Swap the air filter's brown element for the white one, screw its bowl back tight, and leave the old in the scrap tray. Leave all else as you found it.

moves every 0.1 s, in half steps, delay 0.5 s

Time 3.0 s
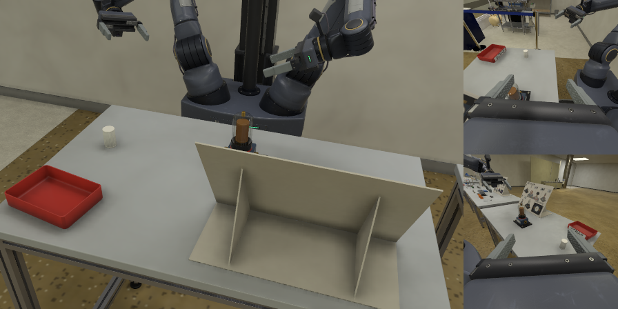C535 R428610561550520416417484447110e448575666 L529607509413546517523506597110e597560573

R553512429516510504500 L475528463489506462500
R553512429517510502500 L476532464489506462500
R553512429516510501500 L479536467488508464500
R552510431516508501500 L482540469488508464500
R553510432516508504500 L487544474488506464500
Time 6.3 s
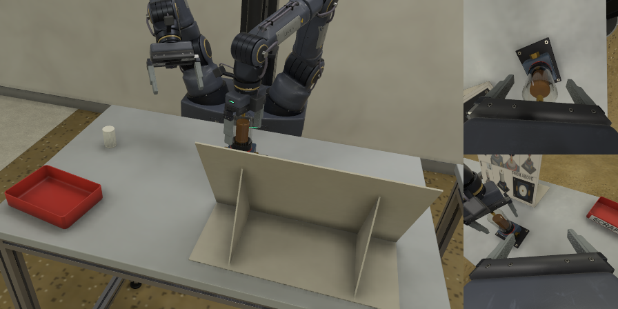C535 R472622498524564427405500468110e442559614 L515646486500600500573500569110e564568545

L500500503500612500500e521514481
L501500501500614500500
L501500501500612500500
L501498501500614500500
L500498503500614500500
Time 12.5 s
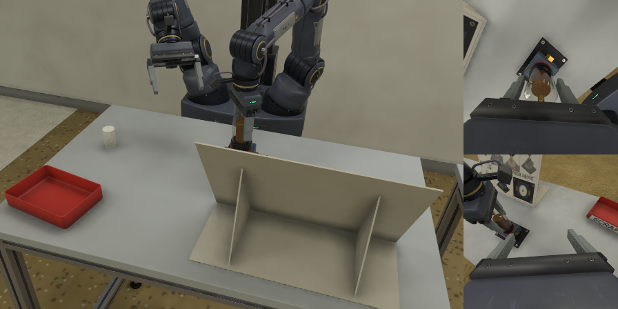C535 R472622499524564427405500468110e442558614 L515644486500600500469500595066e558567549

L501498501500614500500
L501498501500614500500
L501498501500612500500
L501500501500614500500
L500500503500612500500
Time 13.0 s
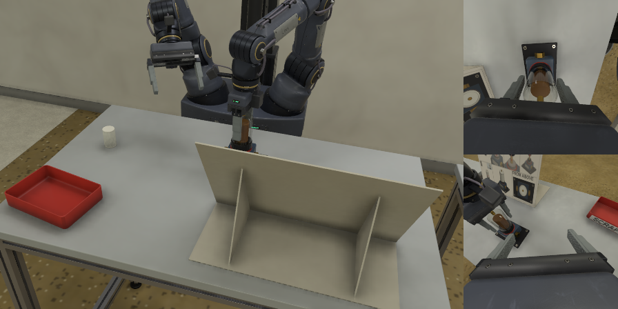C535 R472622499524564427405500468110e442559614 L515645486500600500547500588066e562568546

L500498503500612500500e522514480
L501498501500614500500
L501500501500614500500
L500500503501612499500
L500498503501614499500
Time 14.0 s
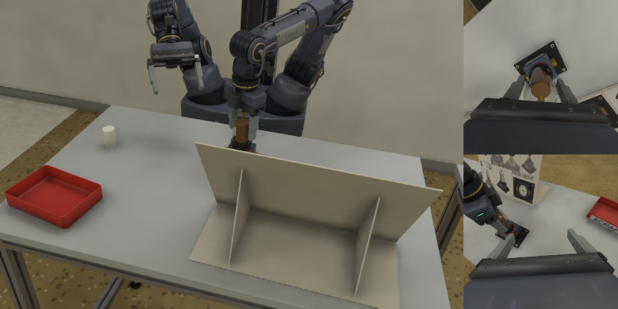C535 R472622499524564427405500468110e442558614 L515645487500600500556500417066e572573539

L502498504500614500500e516520483
L501498501500614500500
L501500501500614500500
L500500503499606501500
L501498501499566501500
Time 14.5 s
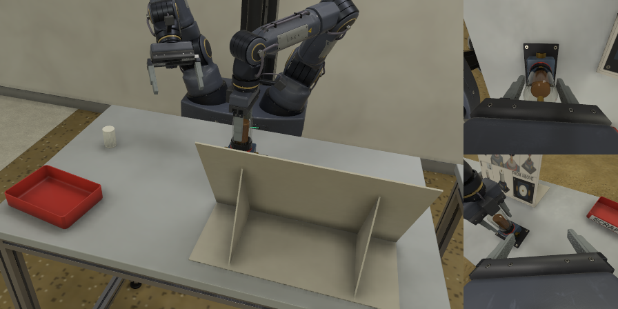C535 R472622499524564427405500468110e442558614 L515645486500600500458500409066e575576535

L501498501500526500500
hold
L500498503500500500460
L500498503500498500460
L500498503500498500460
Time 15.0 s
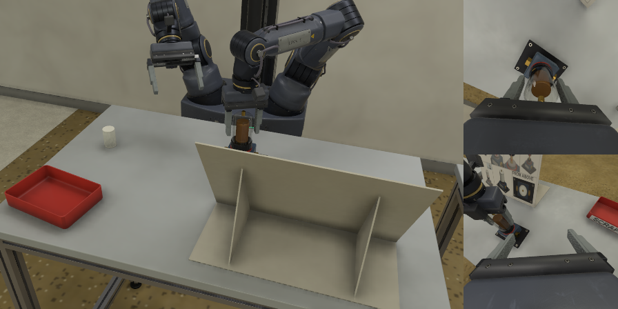C535 R472622499524564427405500468110e442559614 L515645487500600500401500484066e579581531

hold
L501498501500500500460
L501498501500500500490
L501498501500492500490
L501498501500454500490
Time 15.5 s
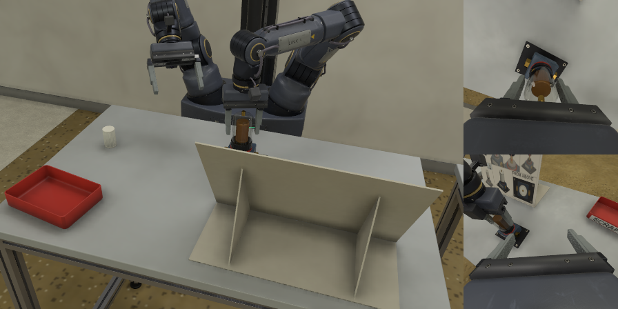C535 R472622499524564427405500468110e442559614 L515645487500600500401500488058e579581531

L501498501500414500500
L501498501500392500500
L501498501500386500500e489486512
L501498501500386500500
L503496503500386500500
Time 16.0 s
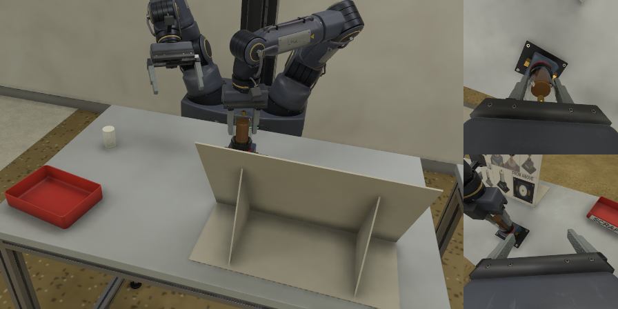C535 R472622499524564427405500468110e442559614 L515645487500600500402500483052e579581531

L503496503500388500500
L503496503500388500500
L503496503500384500500
L503496503500386500500
L503496503500388500500e486492509
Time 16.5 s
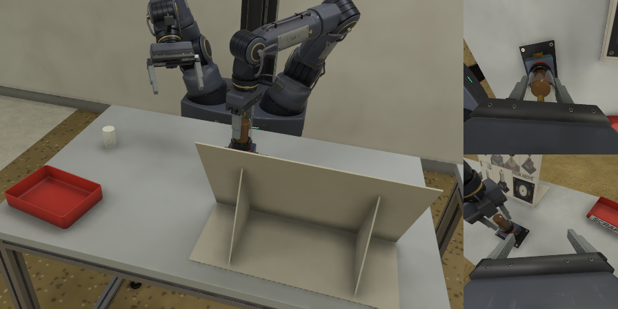C535 R472622499524564427405500468110e442558614 L514645486500600500459500409052e576577534

L503496503500388500500
L503496503500386500500
L503496503500384500500
L502496504500388500500
L502496504500388500500
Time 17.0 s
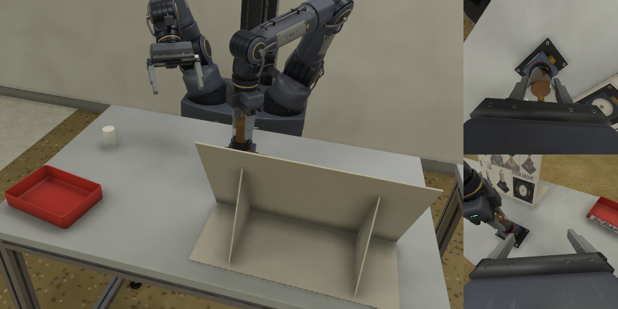C535 R472622499524564427405500468110e442558614 L514645486500600500556500417052e572573539

L502496504500386500500
L502496504500386500500
L502496504500384500500
L502496504500386500500
L500496503500388500500
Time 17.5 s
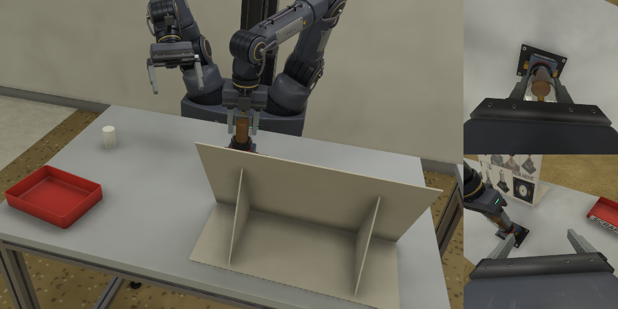C535 R472622499524564427405500468110e442559614 L515644486500600499600500505052e568570542

L500496503500386500500e483496509
L500496503500388500500
L500496503500396500514
L500496503499432501500
L500496503499472501500
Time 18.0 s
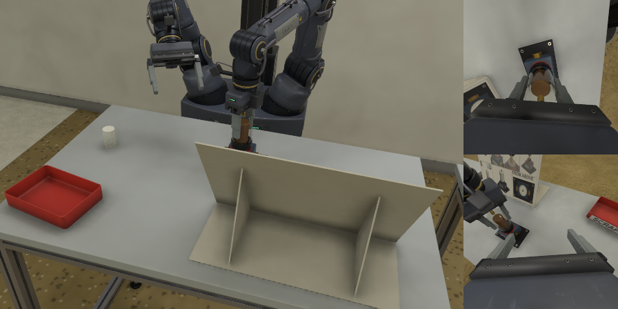C535 R472622499524564427405500468110e442559614 L515644486500600500547500588052e563568546

hold
L501498501500500500500
L501500501
L501500501500508500500
L501500501500546500500
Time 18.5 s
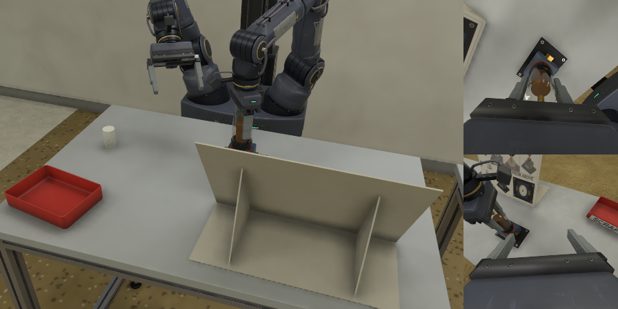C535 R472622499524564427405500468110e442558614 L515644486500600500468500595056e558567549

L501500501500588500500
L501500501500610500500
L501500501500612500500
L501498501500614500500
L501498501500614500500
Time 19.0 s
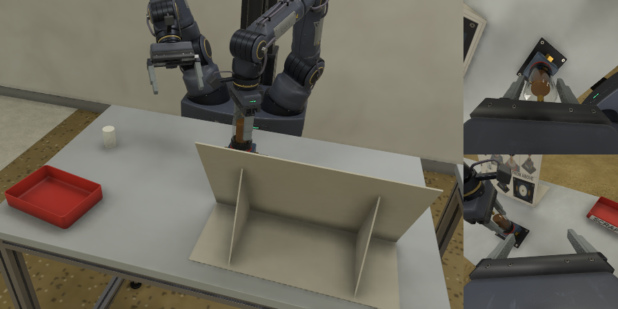C535 R472622499524564427405500468110e442558614 L515644486500600500472500596066e558567549

L503498503500614500500
L502500504500612500500
L500500503500612500500
L501498501500614500500e521514481
L501498501500616500500
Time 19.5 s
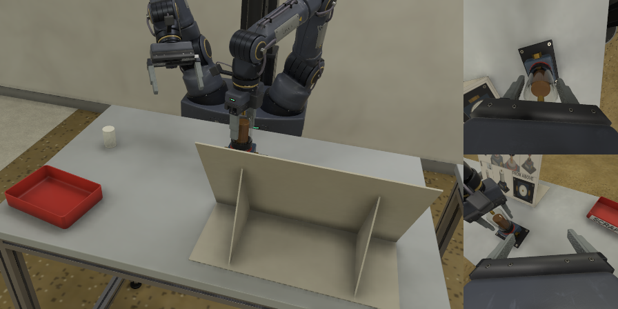C535 R472622499524564427405500468110e442558614 L515644486500600500565500576066e563568546

L501498501500612500500
L500500503500614500500
L501500501500614500500
L501500501500612500500
L501498501500614500500
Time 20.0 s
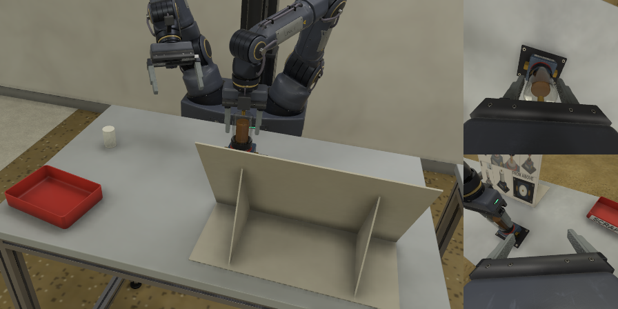C535 R472622499524564427405500468110e442559614 L515644486500600500599500484066e568570542

L500498503500614500500
L500498503500614500500
L501500501500614500500e518518481
L501500501500614500500
L501500501500612500500
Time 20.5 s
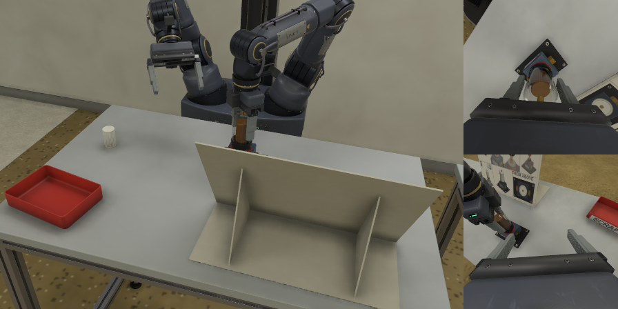C535 R472622499524564427405500468110e442559614 L515644486500600500538500407066e572573538

L500498503499616501500
L500498503499614501500
L501498501500606500500
L501500501500566500500
L501498501500526500500
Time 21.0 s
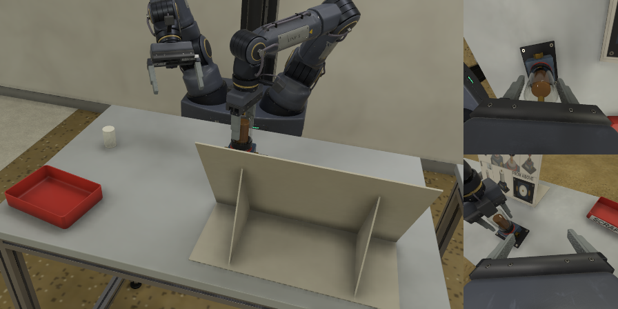C535 R472622499524564427405500468110e442558614 L515644487500600500441500419066e576577534

hold
hold
L499500501500498500460
L499500501500500500460
L501498501500500500460
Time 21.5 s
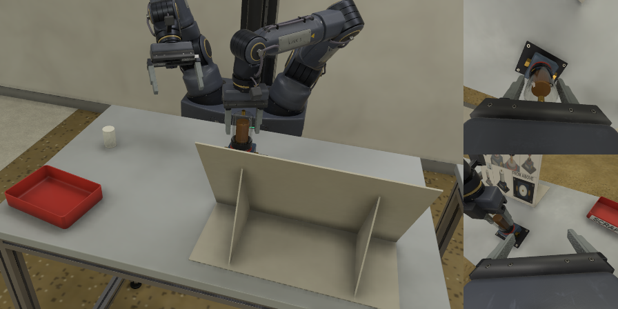C535 R472622498524564427405500468110e442558614 L515644487500600500401500488066e579581531

L503498503500500500460
L501498501500500500490
L501498501500500500490
L501498501499492501490e503504497
L501498501500454500500e499498501
L501498501500412500500
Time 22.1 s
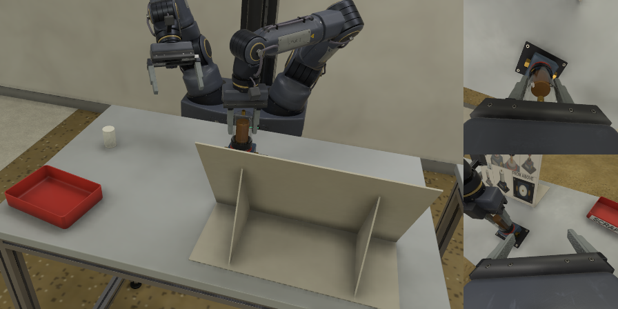C535 R472622499524564427405500468110e442558614 L515644486500600500401500488053e579581531

L501496501500392500500
L501496501499386499500
L501496501499384499500
L501496501500388500500
L503496503500386500500
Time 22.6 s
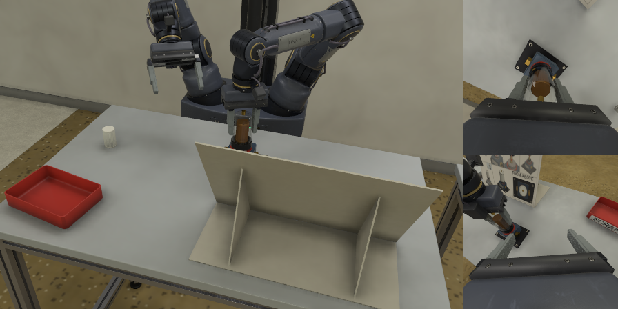C535 R472622499524564427405500468110e442558614 L515644486500600500405500468053e579581531

L503496503500386500500e486490512
L503496503500386500500
L503496503500388500500
L503496503500386500500
L503496503500386500500
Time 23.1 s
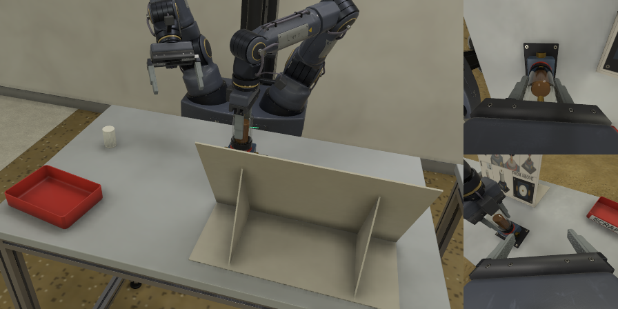C535 R472622499524564427405500468110e442558614 L515644486499600500478500403053e575576535

L503496503500386500500
L503496503500386500500
L503496503500388500500
L503496503500388500500
L503496503500386500500e485494508
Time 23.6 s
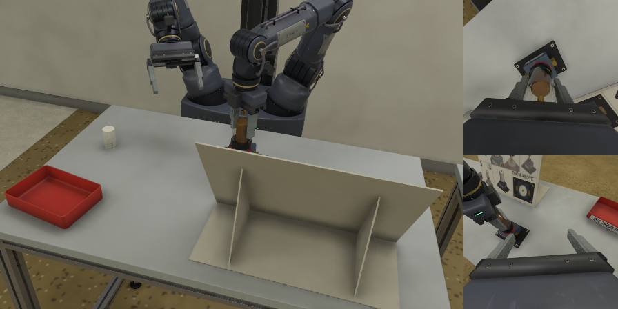C535 R472622499524564427405500468110e442559614 L515644486500600500572500431053e572573539

L503496503500386500500
L503496503500386500500
L501496501500386500500
L501496501500384500500
L501496501500386500500
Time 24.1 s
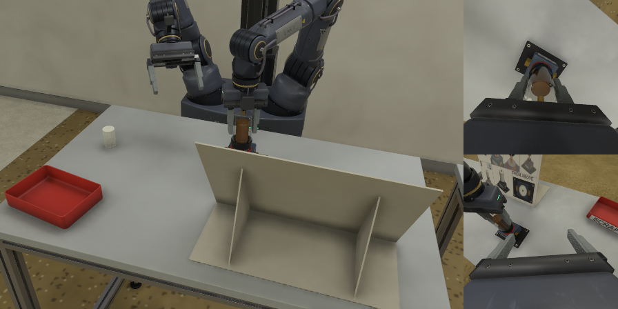C535 R472622499524564427405500468110e442559614 L515644486500600499597500525053e567570543

L503496503500388500500
L503496503500394500514
L501496501500430500513
L501496501499474501500
hold
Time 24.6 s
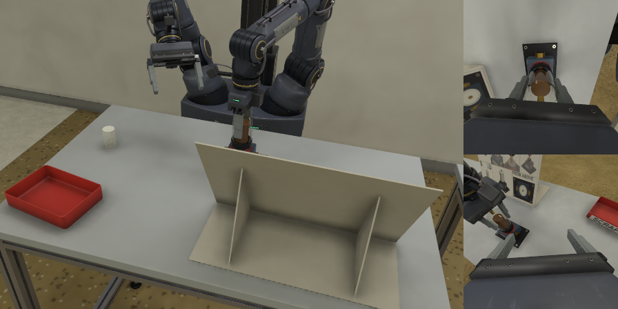C535 R472622499524564427405500468110e442559614 L515644486500600500528500596053e562568547

hold
L500500503
L500500503501508499500
L502500504500546500500
L501500501500588500500
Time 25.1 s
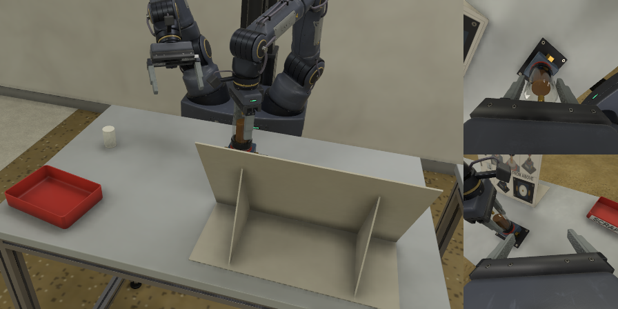C535 R472622499524564427405500468110e442559614 L515643486500600499468501595067e558566549

L501498501500610500500
L501498501500612500500
L501500501500612500500e526508481
L503500503500612500500
L501500501500614500500
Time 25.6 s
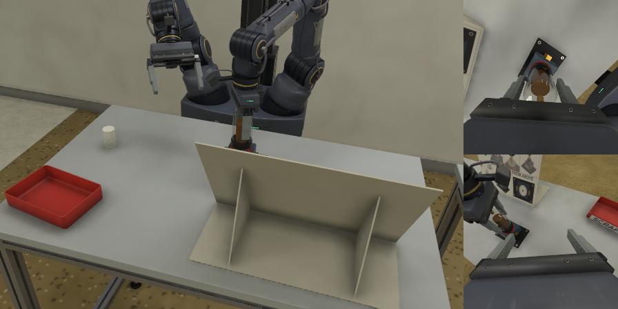C535 R472622499524564427405500468110e442559614 L515644487500600500489500599066e559567549

L500498503500614500500
L500498503500614500500
L501498501500614500500
L501500501500614500500
L501498501500612500500
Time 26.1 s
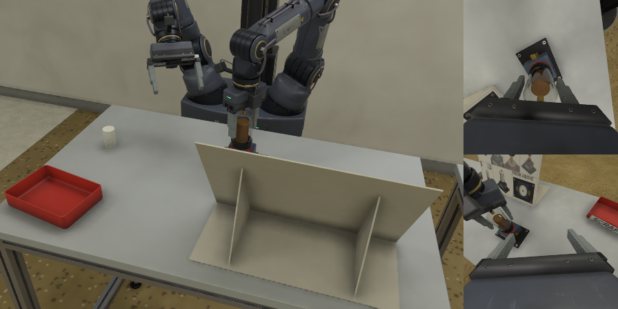C535 R472622499524564427405500468110e442558614 L515644486500600500579500562066e565568545

L501498501500612500500
L501498501500612500500
L500500503500612500500
L500500503500612500500e518518481
L500500503500614500500
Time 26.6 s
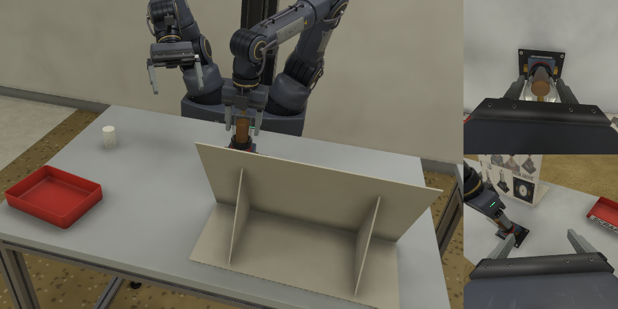C535 R472622499524564427405500468110e442558614 L515644486500600500593500464066e569571541

L501498501500614500500
L501498501500614500500
L501500501500612500500
L501500501499614501500
L500498503499614501500
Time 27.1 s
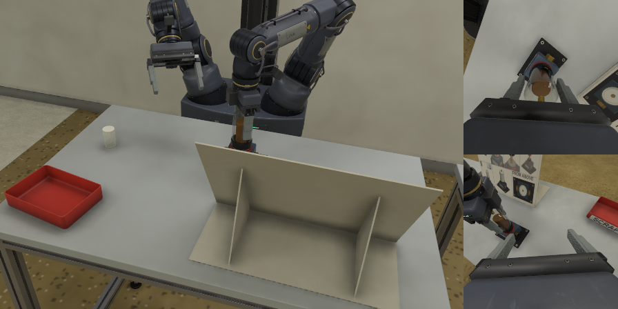C535 R472622499524564427405500468110e442558614 L515644487500600500518500402066e573574538

L500498503500612500500
L501498501499606499500e512522481
L501500501500568500500
L501498501500526500500
hold
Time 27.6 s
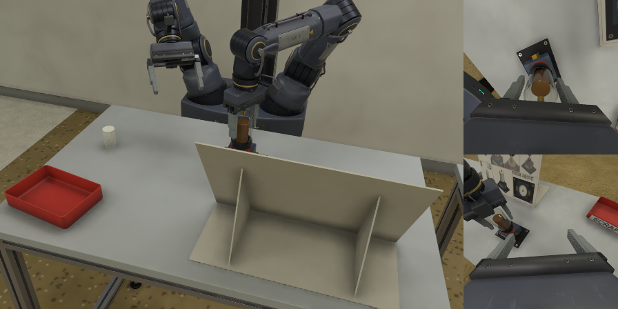C535 R472622499524564427405500468110e442558614 L515644486500600500425500433066e577578534

L500498503500500500460
L500500503500500500460
L500500503500500500460
L501500501500500500460
L501498501500500500490
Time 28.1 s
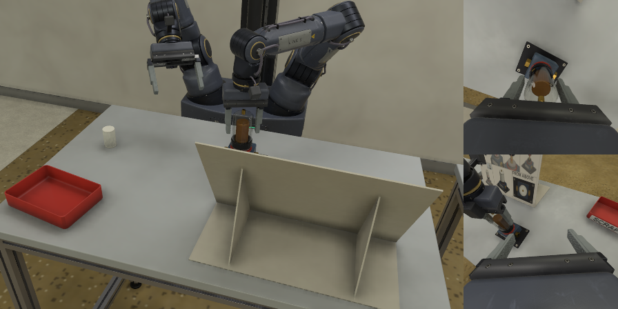C535 R472622499524564427405500468110e442558614 L515644486500600500401500488066e579582531

L501498501500500500490
L501498501500492500490
L501498501500454500500
L501498501500412500500
L501498501500392500500
L501498501500388500500
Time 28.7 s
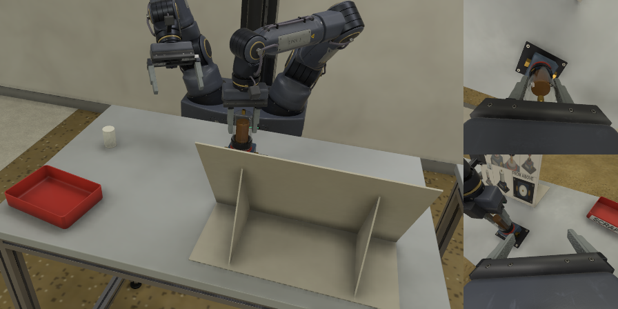C535 R472622499524564427405500468110e442558614 L515644486500600500401500488052e579581531

L501496501500386500500
L501496501500384500500
L501496501500388500500
L501496501500386500500
L503496503500386500500e489490512
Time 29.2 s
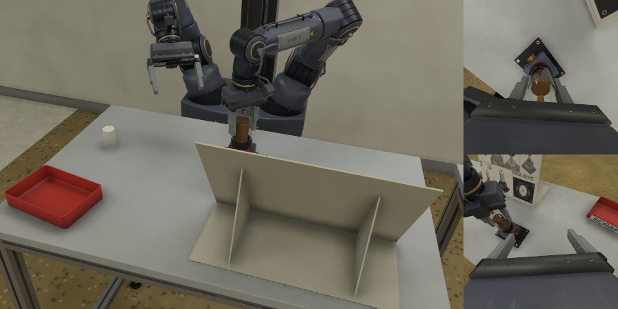C535 R472622499524564427405500468110e442558614 L515644486500600500419500441052e578579533

L503496503500386500500
L503496503500386500500
L503496503500388500500
L503496503500388500500
L503496503500386500500
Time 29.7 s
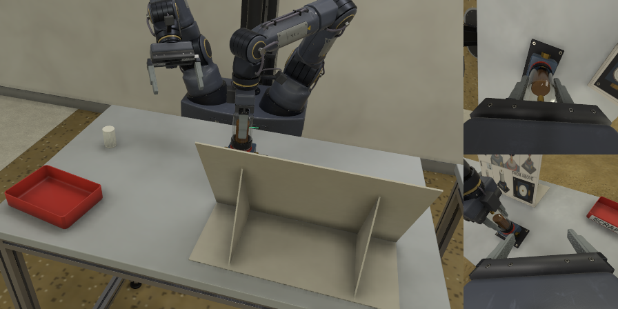C535 R472622499524564427405500468110e442558614 L515644486500600500508500400052e574574537

L503496503500386500500
L503494503500386500500
L503494503500386500500
L503494503500386500500e485494510
L502492504500388500500
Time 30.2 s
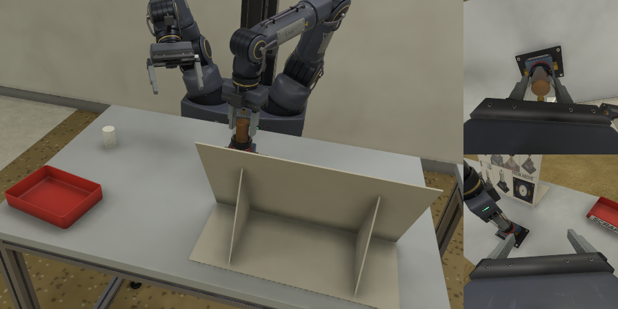C535 R472622499524564427405500468110e442559614 L515643486500600500589500455052e570571541

L502492504500388500500
L502490504500386500500
L502488504500388500500
L500486503500388500500
L501492501500394500500
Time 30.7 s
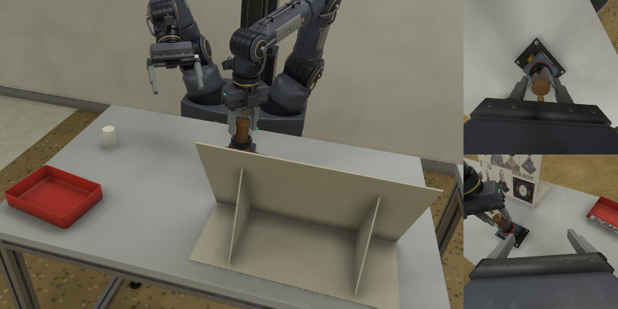C535 R472622499524564427405500468110e442559614 L515643486500600500584500554052e565569545

L501498501500432500500
L501498501
L501498501500496500500
hold
L500496503
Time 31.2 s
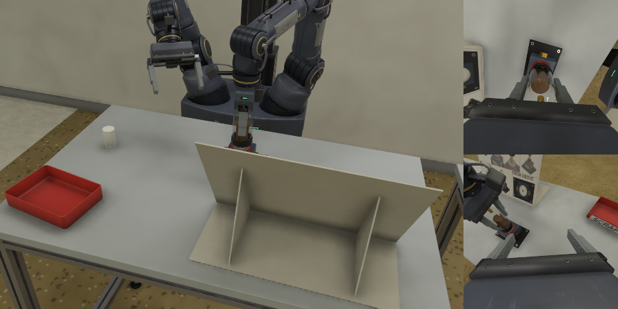C535 R472622499524564427405500468110e443559614 L515642487500600500498500600052e560567549

L500478503
L500454503
L501430501
L501420501
L501426501
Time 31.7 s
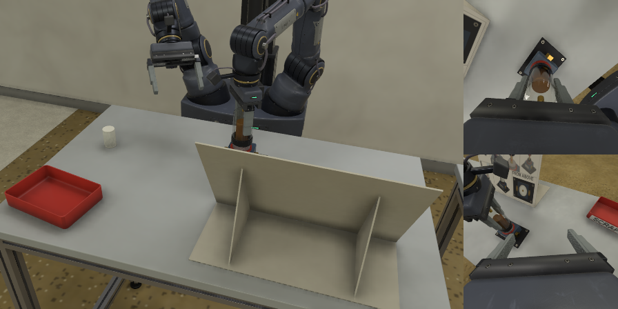C535 R472622499524564427405500468110e442559614 L515641486500600500468500595052e558566550

L500442503
L500468503
L501488501
hold
hold
